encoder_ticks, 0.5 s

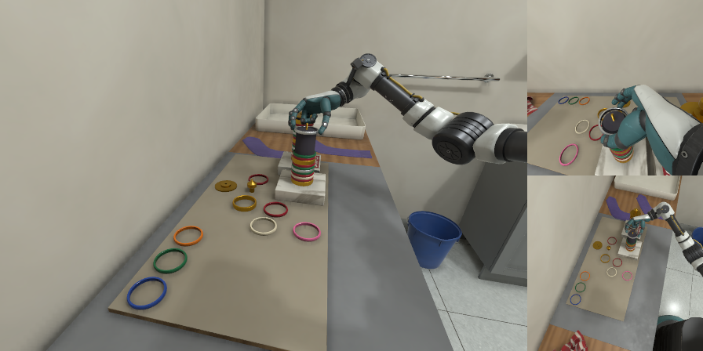R joints 60 62 57 92 -85 5, 551 -565 221, 22 71 -67, 97 -20 11, 65, tips 15 7 125, 24 86 126, 6 87 126, -10 41 62, -21 40 56. Torso joints 228. Base. Camera 577 180 438, 11 -88 -45, -99 -14 2
2735,2759,2697,3100,1085,2104,65,15,7,125,24,86,126,6,87,126,-10,41,62,-21,40,56,228,0,0,2048

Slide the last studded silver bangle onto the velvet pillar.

2691,2760,2695,3123,1113,2082,61,15,8,125,24,87,126,6,85,126,-10,41,62,-21,40,56,228,0,0,2048
